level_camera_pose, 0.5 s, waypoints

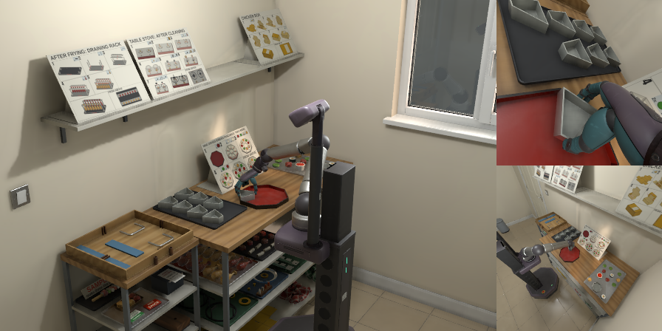R -10 1366 2997, 1 100 -1, -99 1 -11, 76, tips 15 2 124, 24 93 125, 6 93 125, -10 43 56, -22 42 51. Base. Camera 1406, 0 37 93, 100 0 0
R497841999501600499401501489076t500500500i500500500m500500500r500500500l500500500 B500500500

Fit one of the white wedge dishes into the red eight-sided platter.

R494833997501600499400501498087t500494500i500505500m500505500r500498503l501498502
